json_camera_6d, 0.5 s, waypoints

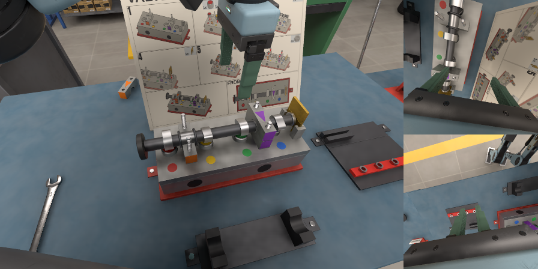R 358 37 217, 0 63 78, -97 18 -15, 22. L 60 -112 357, -1 63 78, -23 -76 61, 96. Base. Head 8 51. Camera 1232, 0 -63 -78
{"right": {"position": [0.358, 0.037, 0.217], "rotation": [0.235, 0.758, -0.609, -0.972, 0.184, -0.146], "gripper": 0.022}, "left": {"position": [0.060, -0.112, 0.357], "rotation": [-0.973, 0.174, -0.152, -0.231, -0.760, 0.608], "gripper": 0.096}, "base": [0.000, 0.000, 0.000], "head": [0.134, 0.892]}

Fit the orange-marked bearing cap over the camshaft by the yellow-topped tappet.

{"right": {"position": [0.353, 0.040, 0.255], "rotation": [0.656, 0.588, -0.473, -0.755, 0.511, -0.410], "gripper": 0.022}, "left": {"position": [0.003, -0.112, 0.355], "rotation": [-0.984, 0.147, -0.105, -0.181, -0.766, 0.617], "gripper": 0.100}, "base": [0.000, 0.000, 0.000], "head": [0.134, 0.892]}
